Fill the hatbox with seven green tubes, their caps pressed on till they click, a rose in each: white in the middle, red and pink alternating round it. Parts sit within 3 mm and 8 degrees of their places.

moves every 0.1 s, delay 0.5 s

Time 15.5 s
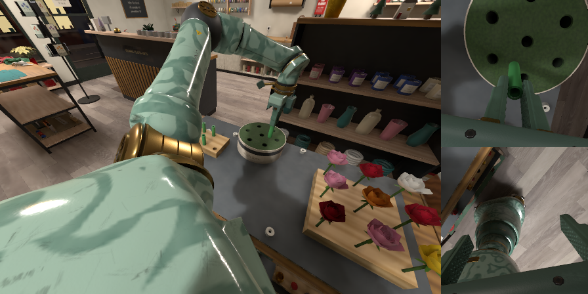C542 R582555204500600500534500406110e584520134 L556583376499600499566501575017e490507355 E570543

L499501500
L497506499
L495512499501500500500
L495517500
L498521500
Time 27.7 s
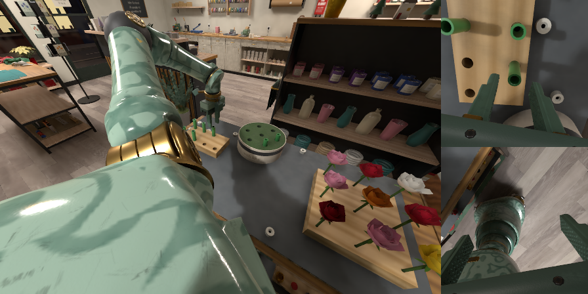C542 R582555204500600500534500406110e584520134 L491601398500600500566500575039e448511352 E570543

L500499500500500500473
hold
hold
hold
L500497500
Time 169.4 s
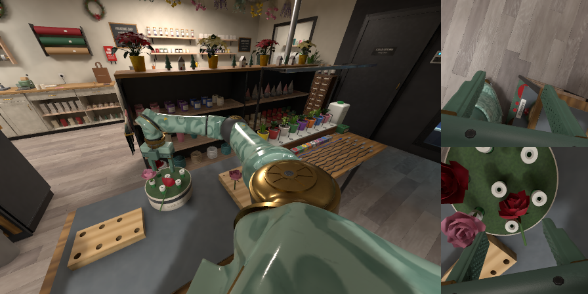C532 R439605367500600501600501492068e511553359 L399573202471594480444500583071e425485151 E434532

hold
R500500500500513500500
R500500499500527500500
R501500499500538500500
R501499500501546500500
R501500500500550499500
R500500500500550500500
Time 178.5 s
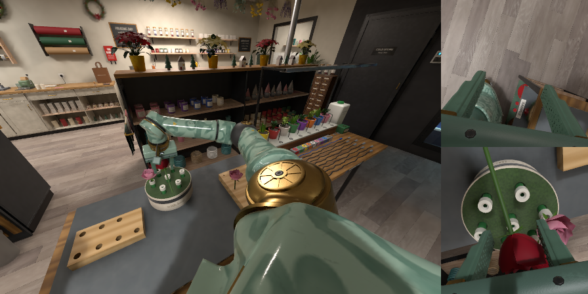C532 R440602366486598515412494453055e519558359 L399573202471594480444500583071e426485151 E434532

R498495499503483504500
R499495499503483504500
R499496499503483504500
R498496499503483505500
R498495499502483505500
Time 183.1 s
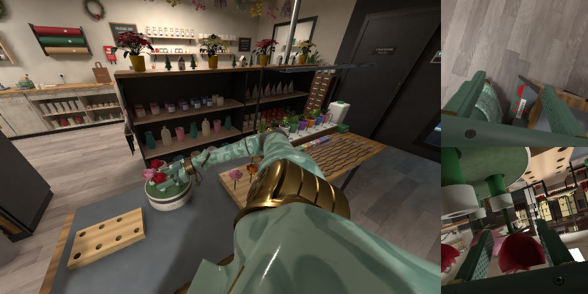C532 R433615359410535473526492404055e544561356 L399573202471594480444500583071e426485151 E434532

R500500500500500500510
hold
hold
hold
R502498500
R509491502
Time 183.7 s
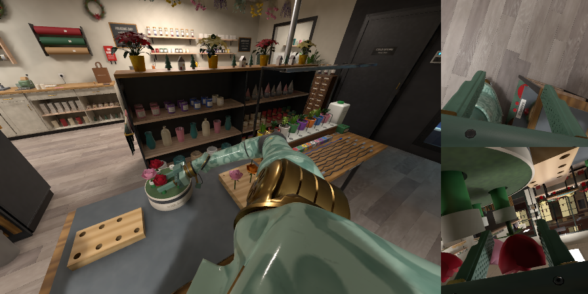C532 R433618359410535473526492404055e543564355 L399573202471594480444500583071e426485151 E434532

R517484505
R522478506500500499500
R524474507501500497500
R521472506504499492500
R518472505506499487500
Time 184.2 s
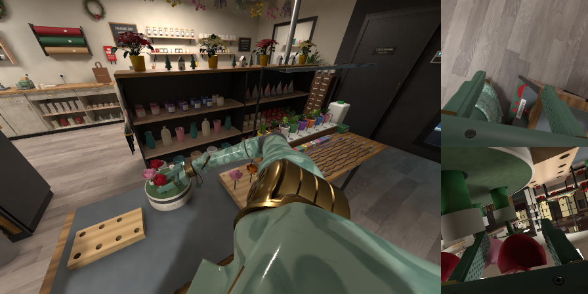C532 R433618359410535473526492404065e543564355 L399573202471594480444500583071e426485151 E434532

R519475507506498484500
R524481510506498484500
R534491518506497484500
R544498525505496484503
R550503528505495484500
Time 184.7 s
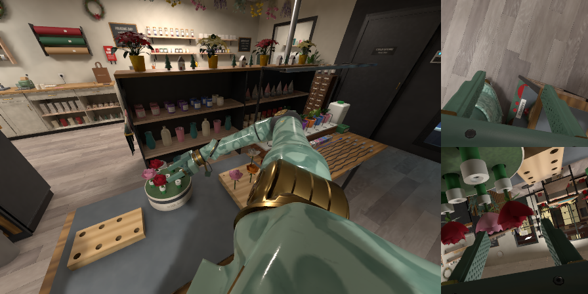C532 R444607363413541474526493404065e550547356 L399573202471594480444500583071e425485151 E434532

R551505529505495485500
R551506530506496485500
R552506530506496485500
R553506530506495485500
R553506531507495485503
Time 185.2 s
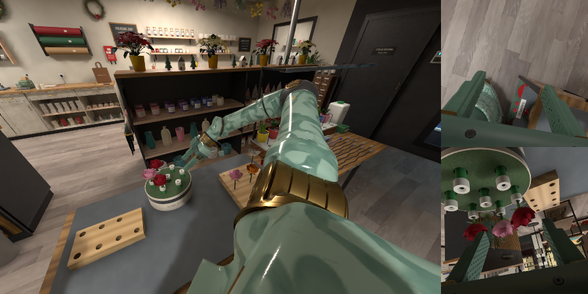C532 R463599372432570476529496404068e553525353 L399573202471594480444500583071e426485151 E434532

R553506531507496485500
R552505531507496485500
R553505530507496485500
R553505531507496485500
R553505531508496485500
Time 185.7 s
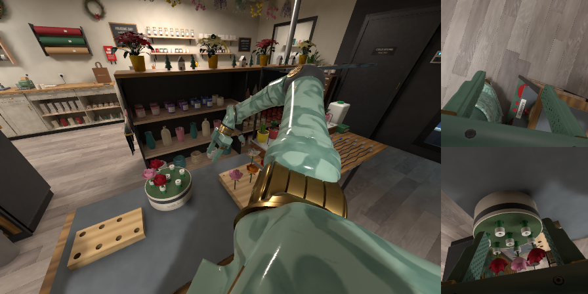C532 R490602388456588480536497407068e552516350 L399573202471594480444500583071e426485151 E434532

R553505531508496485503
R552505531508496485500
R550504529508496486500
R541503524507497489500
R531503518505497492500
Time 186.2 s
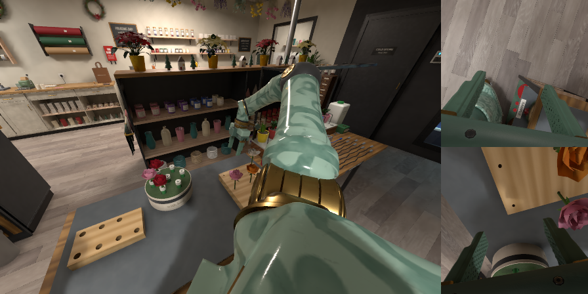C532 R518604405482598491542499409071e549515350 L399573202471594480444500583071e426485151 E434532

R517503509503498495500
R506501503
hold
hold
hold
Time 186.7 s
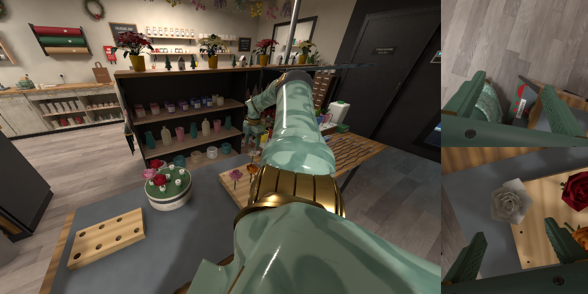C532 R542606420506600503548500412074e547519353 L399573202471594480444500583071e426485151 E434532

hold
hold
R500501500
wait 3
R501510500
R501521500
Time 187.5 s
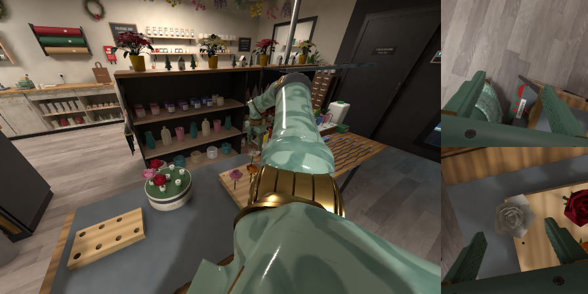C532 R545606421509599505549500413074e547521353 L399573202471594480444500583071e426485151 E434532

R502527501
R502528501
R502526501
R501522501
R501513501
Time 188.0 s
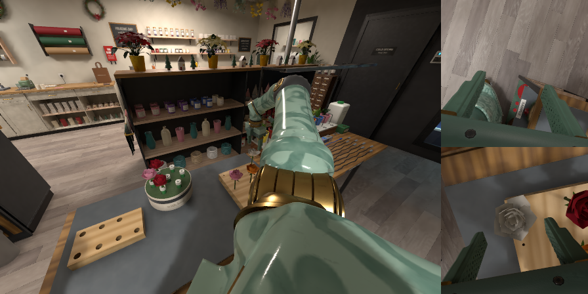C532 R545610422509599505549500413074e547522354 L399573202471594480444500583071e426485151 E434532

hold
R500499500500500500500
R499499499500500500497
hold
R500499500
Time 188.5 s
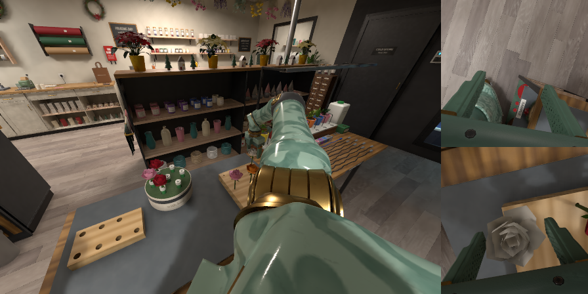C532 R546623422509600505549500413074e548533356 L399573202471594480444500583071e426485151 E434532

R501499500500500500496
hold
hold
R500499500500500500497
hold
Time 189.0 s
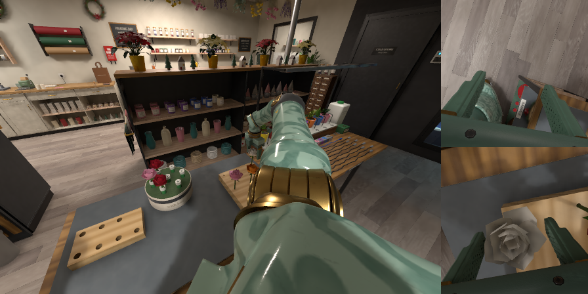C532 R546624422509600505549500413074e548534356 L399573202471594480444500583071e426485151 E434532

R500500500500500500497
hold
R500500499500500500497
hold
R500499500
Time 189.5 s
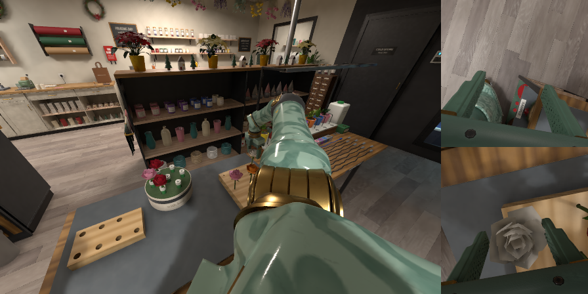C532 R546623422509600505549500413067e548534356 L399573202471594480444500583071e426485151 E434532

R500499500500500500497
R500498500
R500487500
R500474500
R498461498500500500497e494468496
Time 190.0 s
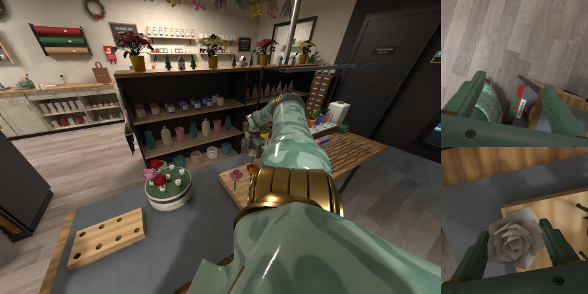C532 R546623422509599505549500413061e548534356 L399573202471594480444500583071e426485151 E434532

R494454496500500500496
R478463491
R462478485
R453487482
R451490481
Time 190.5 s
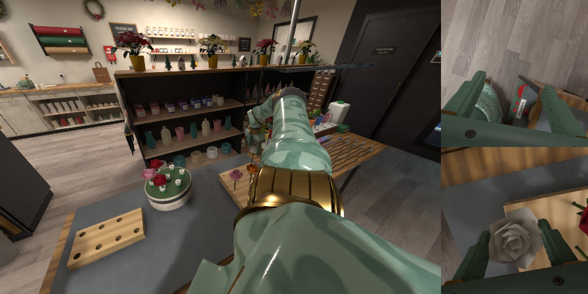C532 R546618422509599505549500413058e548530355 L399573202471594480444500583071e426485151 E434532

R451492481499501501497
R451492480499501501496
R450492480500500500509
R450491481500500500497
R451491481500500501500e473489496
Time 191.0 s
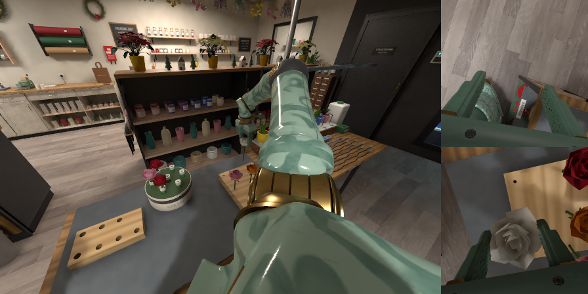C532 R529602416509599505549500413055e542513352 L399573202471594480444500583071e425485151 E434532

R451491481
R451491481500500501496
R451491481500500501509
R451492481499500501497e478500498
R450492481499500501509e484506502
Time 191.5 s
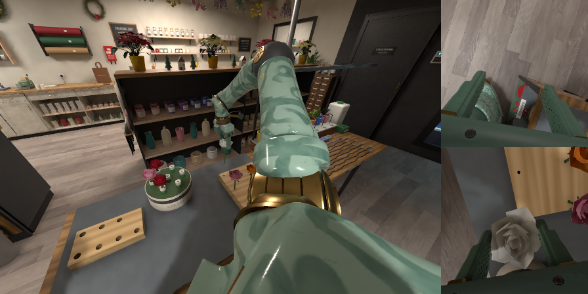C532 R502598405510599505548500412053e530505350 L399573202471594480444500583071e425485151 E434532

R451491481e485509504
R451491481e483510504
R452492481e480512503
R452491481e477513502
R452491481e474513500
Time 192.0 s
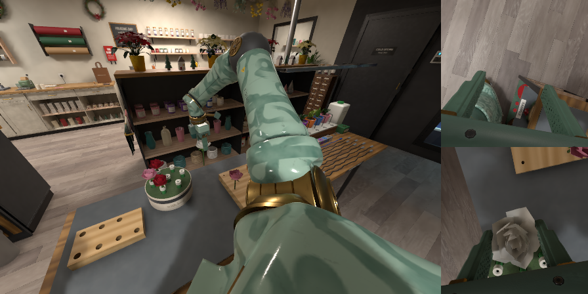C532 R476593395509599505548500412051e516501348 L399573202471594480444500583071e426485151 E434532

R455493482e472513498
R467502487e478514499
R481509493e485512500
R492508497e493507501
hold
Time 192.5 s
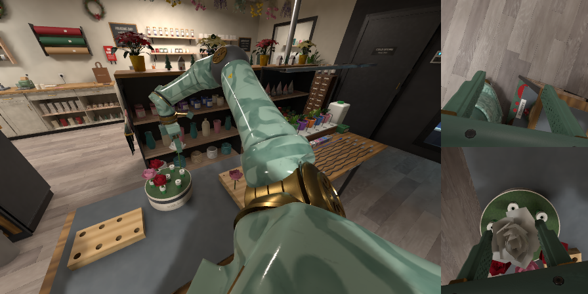C532 R449589384509599505548500412051e505507349 L399573202471594480444500583071e426485151 E434532

hold
hold
hold
hold
R501499500
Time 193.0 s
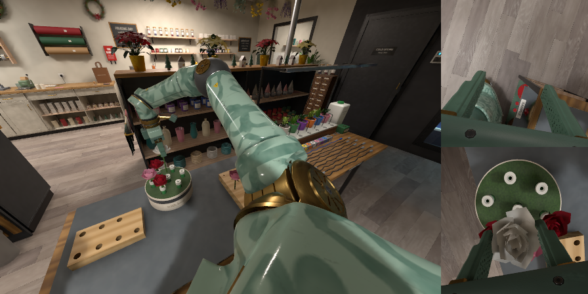C532 R436591379509600504548500413051e495513348 L399573202471594480444500583071e426485151 E434532

hold
R501499500
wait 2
R500505498501500500500
R500511495
R500514496501500500500
R500514499
R500518500
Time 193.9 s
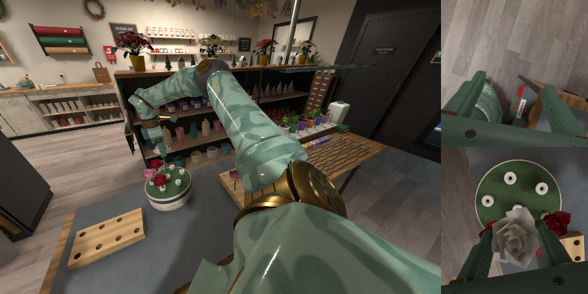C532 R437591380508600505548500413051e495513348 L399573202471594480444500583071e426485151 E434532

R501522500
R501527500
R500529500
R500529500
R500526500
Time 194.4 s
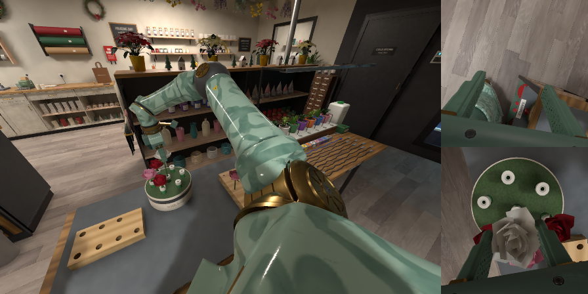C532 R436597378508599506548501413051e494514349 L399573202471594480444500583071e426485151 E434532

R500519500
R500513500
hold
hold
hold
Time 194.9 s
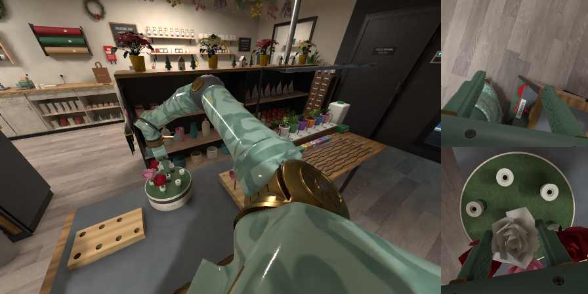C532 R437612378509599506548501412051e491522350 L399573202471594480444500583071e426485151 E434532

R501500500500500499514
hold
hold
hold
R500493499
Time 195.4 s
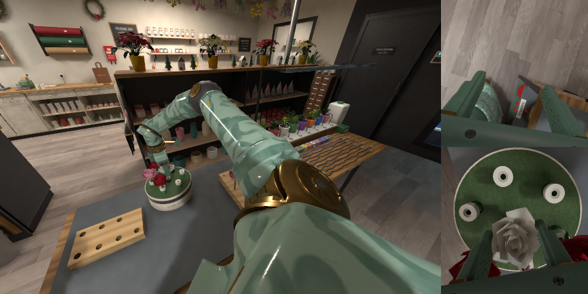C532 R436617378508600506548501413051e490525351 L399573202471594480444500583071e425485151 E434532

R500481499
R504469499
R511460499500501500500
R525467499500503500500e531479505
R541485498500506500500e543485509
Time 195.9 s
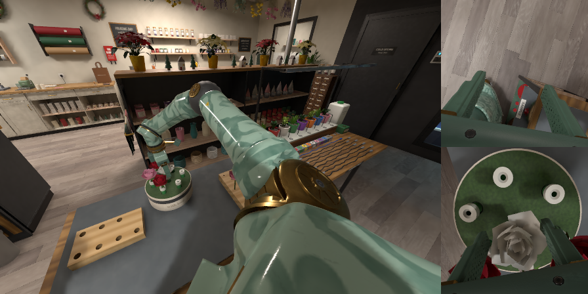C532 R437617378509599506548501412065e489525351 L399573202471594480444500583071e425485151 E434532

R552500498500507500503
R555505498499507500500
R555505497499507499500
R555505496499507499500
R555505497499507499500
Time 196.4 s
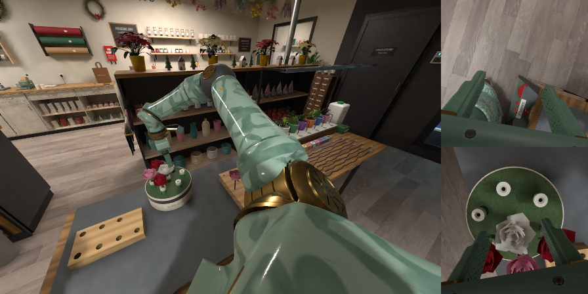C532 R442602378509599506547501412065e498516351 L399573202471594480444500583071e426485152 E434532

R555505497500507499500
R555505496500507499504
R555505496499507499500
R555505497499507499500
R554505497500507499500
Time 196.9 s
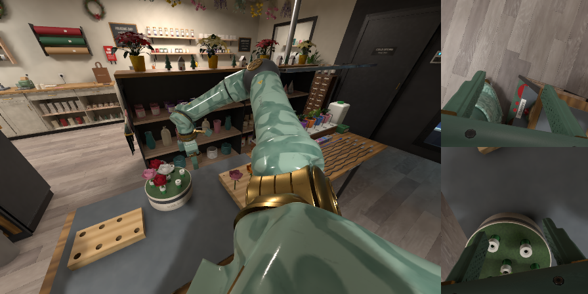C532 R473603377509600504534501406068e526513355 L399573202471594480444500583071e426485151 E434532

R548504498500507499500
R538502498500505499500
R524501499500503499500
R510500500
hold
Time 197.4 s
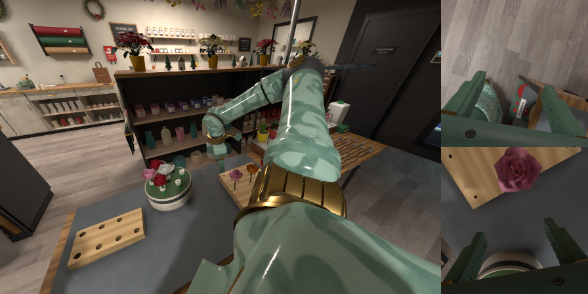C532 R501606375509600503522501402072e549512349 L399573202471594480444500583071e425485151 E434532

hold
hold
R502510500
R503521500
R503528500
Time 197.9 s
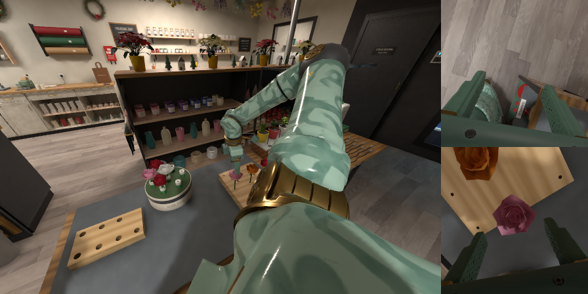C532 R515607375509600502516500401072e556506343 L399573202471594480444500583071e425485151 E434532

R503528500
R503526500
R503522500
R502513500
R501504499
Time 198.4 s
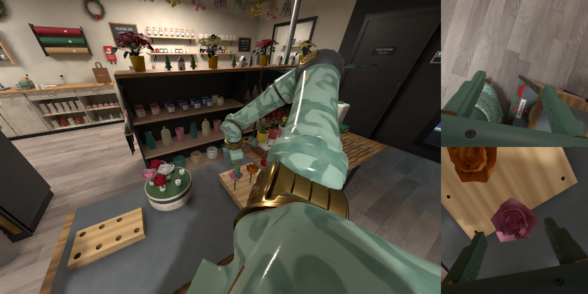C532 R515613375510600502516500401072e556508344 L399573202471594480444500583071e425485151 E434532

hold
R500499500500500499497
hold
R500500500
R500500500500500500497
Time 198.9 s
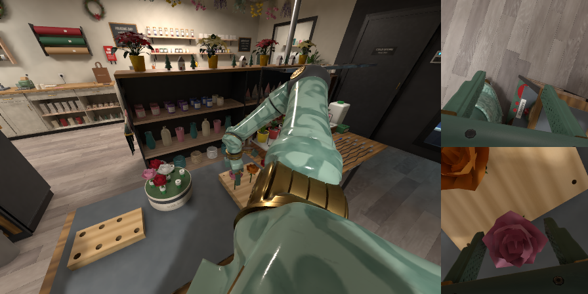C532 R517624375510600502516500401072e554516349 L399573202471594480444500583071e425485151 E434532

hold
R500499499500500500497
hold
R501500500500500500497
R501500500
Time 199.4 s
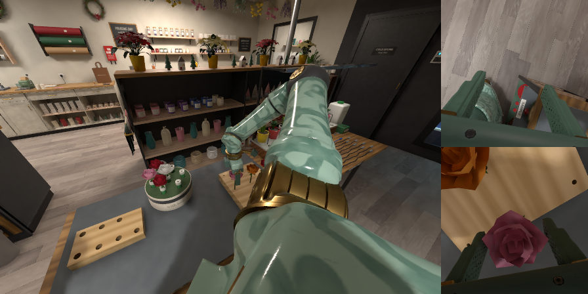C532 R517624375510599502516500401069e554516349 L399573202471594480444500583071e425485151 E434532

R500500500500500501497
hold
R500500500500500500500
hold
R500500500500500500497
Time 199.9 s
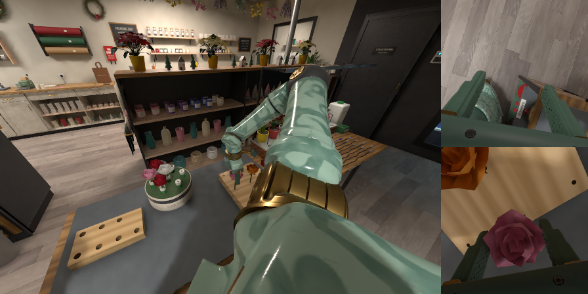C532 R517624375511599502516500401061e554516349 L399573202471594480444500583071e425485151 E434532

R500497500500500500496
R500486500500500500509
R500472499500500500497
R498457498
R493450499
R477457498
